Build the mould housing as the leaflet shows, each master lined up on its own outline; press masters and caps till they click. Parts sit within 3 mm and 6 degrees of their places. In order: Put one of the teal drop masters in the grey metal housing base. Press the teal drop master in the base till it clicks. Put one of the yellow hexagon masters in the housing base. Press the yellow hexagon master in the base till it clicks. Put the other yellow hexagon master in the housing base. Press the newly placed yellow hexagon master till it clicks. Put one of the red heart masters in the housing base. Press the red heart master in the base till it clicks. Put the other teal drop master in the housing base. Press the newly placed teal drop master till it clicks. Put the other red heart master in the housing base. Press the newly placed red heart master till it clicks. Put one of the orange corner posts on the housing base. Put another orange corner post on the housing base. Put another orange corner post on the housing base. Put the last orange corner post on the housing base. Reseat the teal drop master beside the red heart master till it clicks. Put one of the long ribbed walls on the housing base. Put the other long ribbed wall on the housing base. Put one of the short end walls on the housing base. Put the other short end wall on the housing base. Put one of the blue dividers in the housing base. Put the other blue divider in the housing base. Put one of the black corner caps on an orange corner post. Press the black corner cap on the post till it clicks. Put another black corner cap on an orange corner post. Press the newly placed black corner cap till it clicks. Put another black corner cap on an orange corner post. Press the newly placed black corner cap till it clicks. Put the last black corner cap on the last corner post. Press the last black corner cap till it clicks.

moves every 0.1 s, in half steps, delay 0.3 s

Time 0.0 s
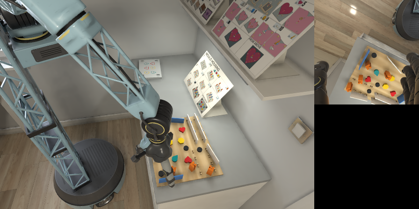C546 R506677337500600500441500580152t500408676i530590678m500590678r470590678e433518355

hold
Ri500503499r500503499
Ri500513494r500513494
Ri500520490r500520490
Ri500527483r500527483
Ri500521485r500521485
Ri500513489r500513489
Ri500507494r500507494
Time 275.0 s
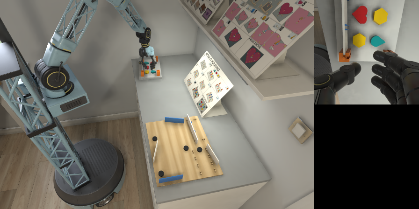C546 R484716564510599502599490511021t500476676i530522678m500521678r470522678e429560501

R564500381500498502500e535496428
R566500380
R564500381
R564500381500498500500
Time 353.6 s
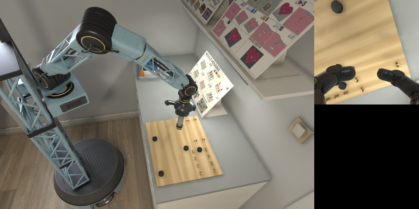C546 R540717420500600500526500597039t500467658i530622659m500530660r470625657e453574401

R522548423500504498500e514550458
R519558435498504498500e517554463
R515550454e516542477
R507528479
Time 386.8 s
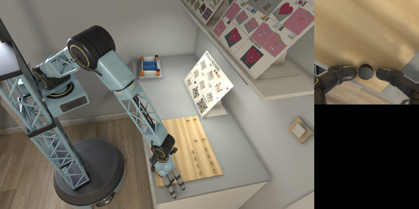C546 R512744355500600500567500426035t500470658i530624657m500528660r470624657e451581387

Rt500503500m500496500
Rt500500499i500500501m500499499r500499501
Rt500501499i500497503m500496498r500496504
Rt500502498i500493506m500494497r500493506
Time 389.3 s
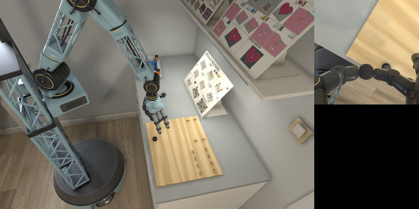C546 R497720433500600499567499426024t500474658i530599675m500522659r470597676e438550436

R475500636
R475500636
R473500635
R474500634
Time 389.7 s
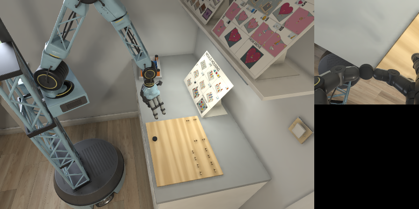C546 R491720460500600499567499426024t500474658i530599675m500522659r470597676e437549451

R474500634
R476500634
R478500634e487512567
R476500634
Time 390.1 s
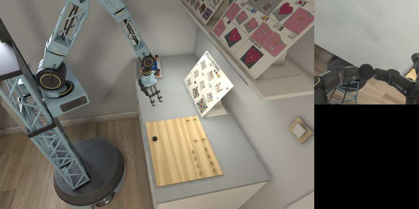C546 R486720487500600499567499426024t500474658i530599675m500522659r470597676e434549468

R474500634
R473500635
R473502635
R476504634
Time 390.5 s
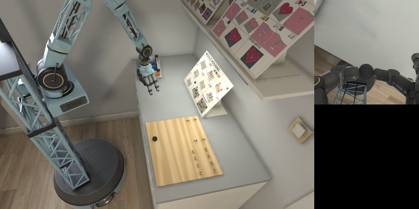C546 R481720514500600499567499426024t500474658i530599675m500522659r470597676e430552483

R477506630
R477510618e493530560
R482514598
R489516567
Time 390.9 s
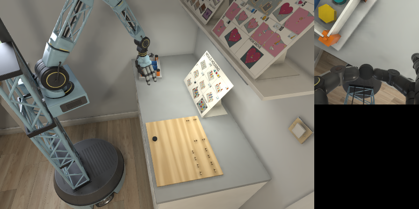C546 R475721542500600499567499426024t500474658i530599675m500522659r470597676e426556498

R494518537
R496516516
hold
hold
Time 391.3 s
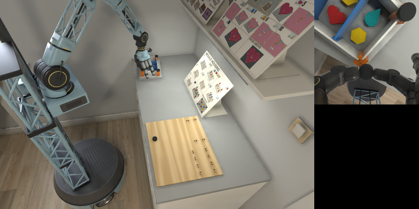C546 R471723562500600499567499426024t500474658i530599675m500522659r470597676e425562510

hold
R500506498505500503500
R500510498507500506500
R502510498505500505500
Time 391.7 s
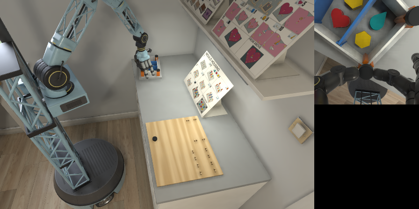C546 R471725564500600499567499426024t500474658i530599675m500522659r470597676e425564512

R500506500
R498504502
R500504500
R502506500
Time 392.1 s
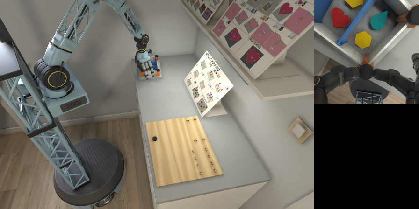C546 R471727564497600502567503426024t500474658i530599675m500522659r470597676e428564509

R500506500
hold
hold
hold
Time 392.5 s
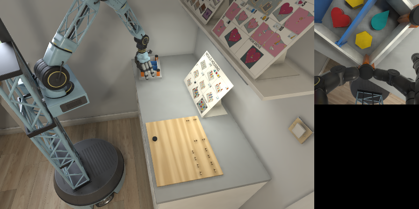C546 R471728564497600502567504426024t500474658i530599675m500522659r470597676e429565510

Rt500502499m500497500
Rt500500499m500499500
Rt500499500m500500499
Rt500499500m500501499
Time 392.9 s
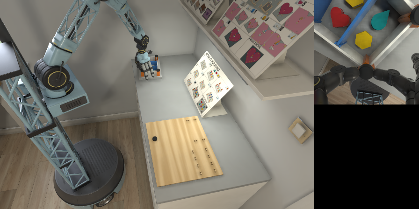C546 R471728564497600503567504426024t500474658i530599675m500522659r470597676e429565510

Rt500499500
Rt500499500m500501500
Rt500495500m500504500
Rm500504500
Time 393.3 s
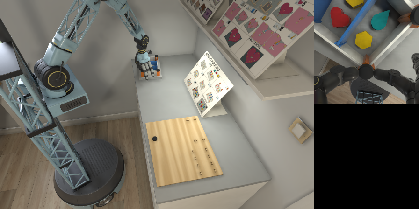C546 R471728564497600502567504426027t500473658i530599675m500523659r470597676e429565510

Rt500497500i500506497r500507497
Ri500514491m500502500r500516491
R500496500t500501500i500518488r500515491
R500490500i500516488r500511493
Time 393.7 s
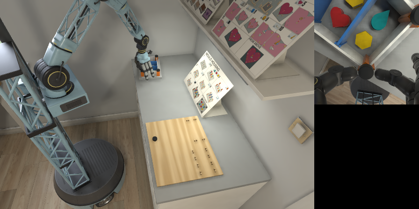C546 R471728564497600502567504426033t500469658i530599675m500526659r470597676e429565510

R502484498i500512491r500509493
R503482495i500507494r500507495
R509484490498500498500i500504496r500506495
R514490483497500497500i500502498
